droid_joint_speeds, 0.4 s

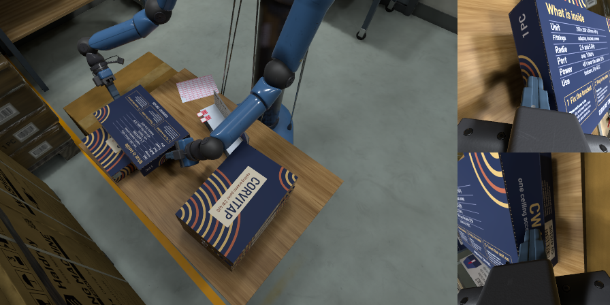R joints 41 23 54 39 -94 -34, 489 -383 766, 22 64 -73, -8 -74 -67, 0. L joints -10 16 59 53 -59 -37, 559 -26 763, 24 -74 -63, -50 -65 57, 0. Torso joints 695. Base. Camera 850 471 1694, -40 -31 -86, -59 80 -1

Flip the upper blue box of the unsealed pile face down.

[0.08, 0.00, 0.11, -0.02, -0.12, 0.02, 1.00, 0.10, -0.05, 0.17, -0.03, -0.13, 0.03, 1.00, 0.000, 0.000, 0.000, 0.000]
